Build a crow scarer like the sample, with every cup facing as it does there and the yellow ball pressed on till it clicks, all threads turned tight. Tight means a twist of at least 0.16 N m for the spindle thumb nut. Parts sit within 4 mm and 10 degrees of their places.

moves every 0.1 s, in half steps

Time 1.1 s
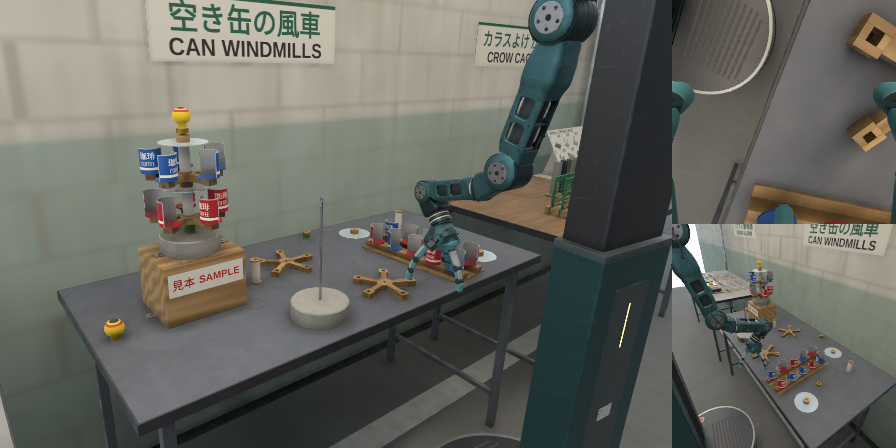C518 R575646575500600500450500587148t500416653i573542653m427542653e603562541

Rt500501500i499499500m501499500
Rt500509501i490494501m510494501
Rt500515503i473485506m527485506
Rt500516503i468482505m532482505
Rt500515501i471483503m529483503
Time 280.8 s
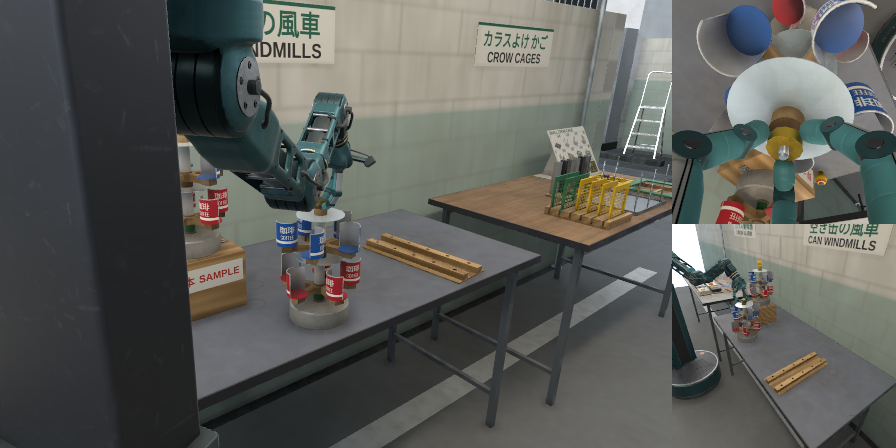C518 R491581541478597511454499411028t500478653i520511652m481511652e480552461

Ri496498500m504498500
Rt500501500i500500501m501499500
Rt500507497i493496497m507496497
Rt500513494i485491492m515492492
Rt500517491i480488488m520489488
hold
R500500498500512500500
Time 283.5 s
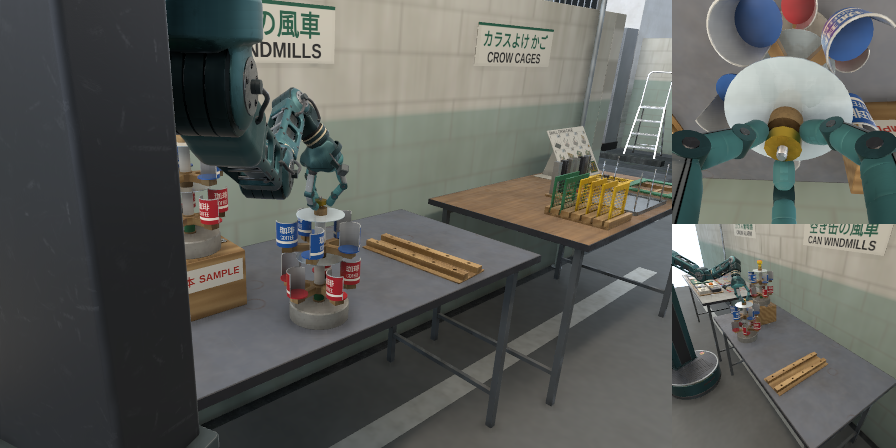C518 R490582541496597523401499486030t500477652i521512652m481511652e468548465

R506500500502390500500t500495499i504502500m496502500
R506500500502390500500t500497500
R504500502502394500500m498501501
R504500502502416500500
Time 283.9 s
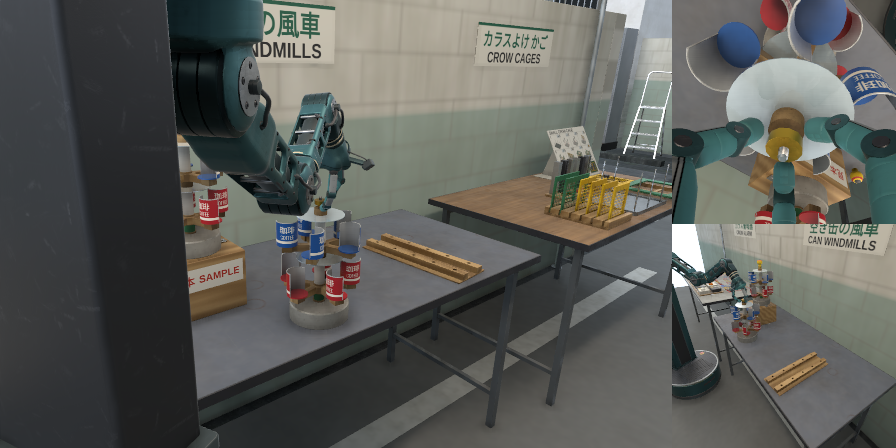C518 R491582541481597515439500421037t500473652i524514652m477513652e476554460

R502500502500444500500m499501500
R500500500500472502500
hold
hold
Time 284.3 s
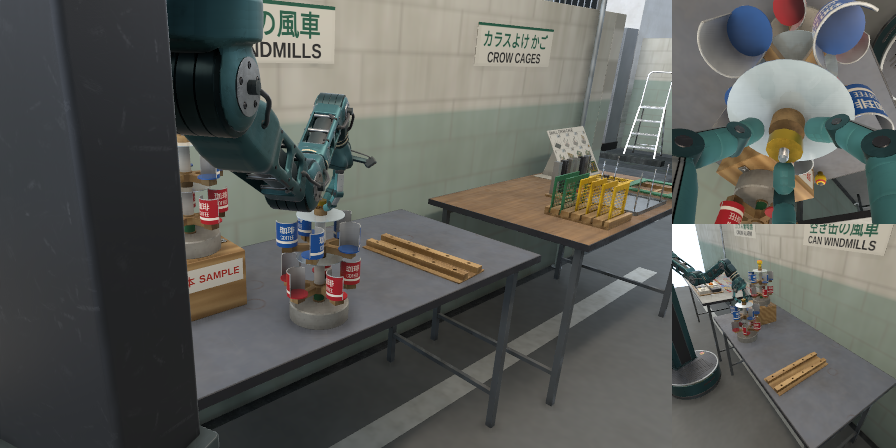C518 R491582541478597511455500411038t500473652i524514652m477513652e480552460

R498500500500500500500
hold
R500500500t500502500i498499500m502499500
Rt500505500i494496500m503498500
Ri492495500
Rt500505500i496498500m504498500
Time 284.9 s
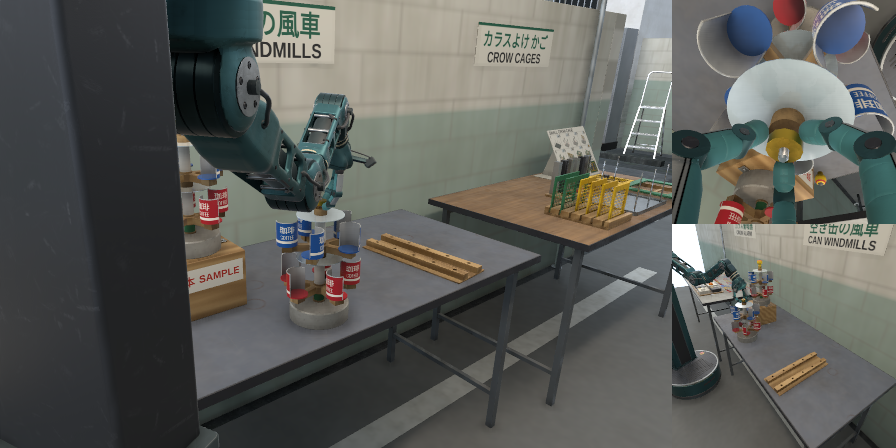C518 R491582541478597511455500411029t500477652i519511652m479512652e480552460

Rt500505500i496498500m504498500
Ri501500500
Rt500502499i496498499m503499499
Rt500508496i488493494m510494495
Rt500513493i481489489m517490490
Rt500511495i485491492m514492493
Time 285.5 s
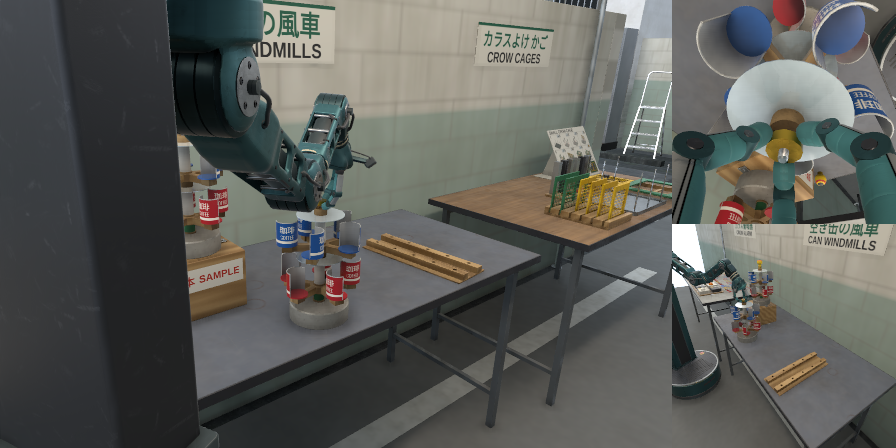C518 R491582541478597511455500411024t500481652i517510652m482511652e480552460

R498498500500504500500i486492493
R498498500500524500500
R498498498500548500500
R496500498500574500500t500511495i484491492m515492492
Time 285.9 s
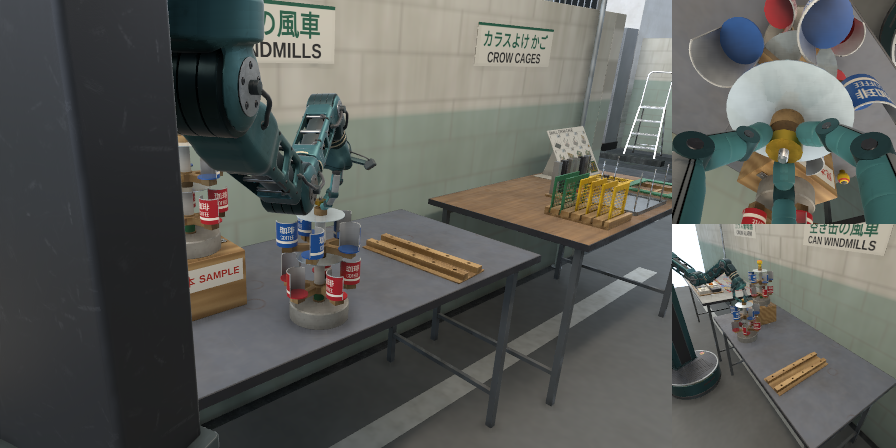C518 R491582541481597516435499424024t500481652i517510652m482511652e478553460

R494500498500592500500t500513494i482490491m517490491
R494500498500600498500t500514493i480489489m519489489
R494500500500602498500
R492498502500602500500
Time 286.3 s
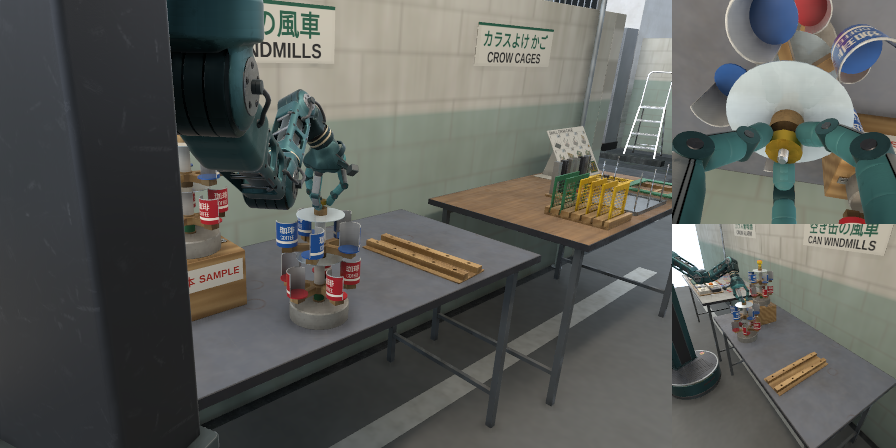C518 R491582540496597524401500486023t500481651i517510652m482510651e470552462

R494498504500600500500
R494498504500582498500
R496498504500560498500
R498498504500532500500
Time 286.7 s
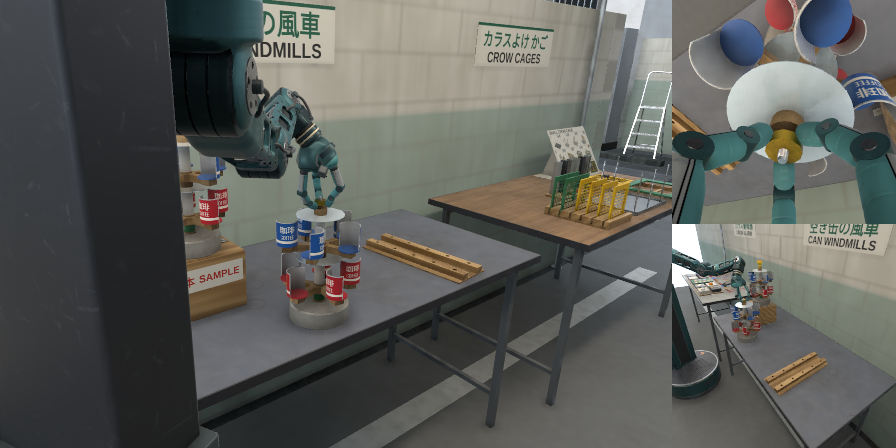C518 R491582540510597522407500538023t500481652i517510652m482510651e465540469

hold
hold
Rt500511495i485492492m514492492
R498498506500496500500t500504499i495497498m505497498
R498498506500484500500t500499500i501500500m499500500
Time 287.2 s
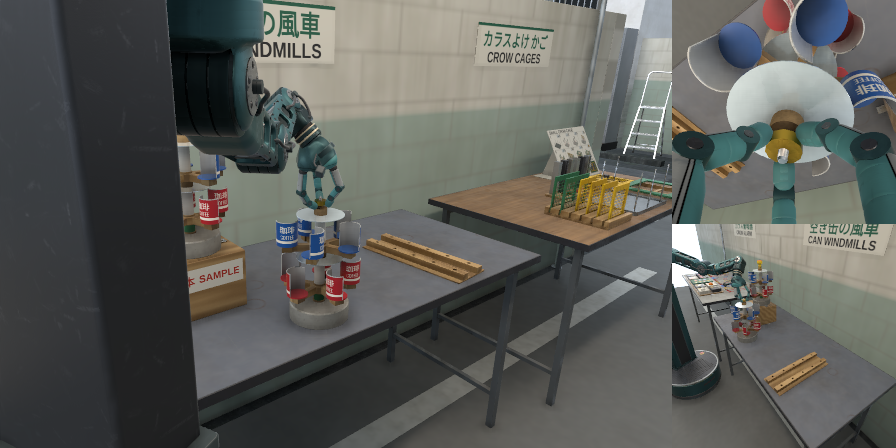C518 R491582540510597522408500539024t500480652i518510652m482510651e465538470

R500498504500466500500t500499500m499501500
R502500504500434502500t500499499i501501500m498501500
R504500502500404502500t500499499i501501499m497501500
R506500500500392500500t500497499i502501499m497502500
